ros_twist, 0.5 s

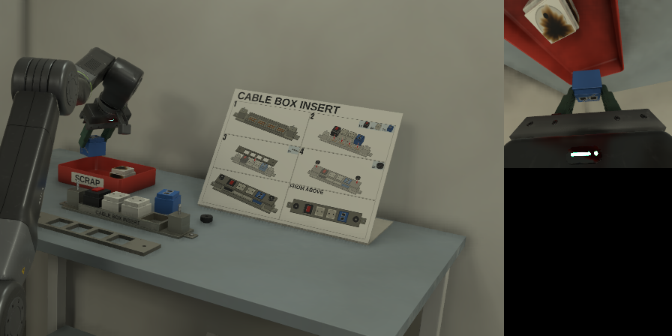R 364 705 953, -20 58 -79, -94 -33 0, 47. Base. Camera 30 -1039 1352, 40 89 -24, 92 -39 8

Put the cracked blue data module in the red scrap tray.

twist: {linear: {x: 0.000, y: 0.002, z: -0.100}, angular: {x: 0.00, y: 0.00, z: 0.00}}
gripper: {position: 0.037}
cmd_vel: {linear: {x: 0.000, y: 0.000}, angular: {z: 0.000}}
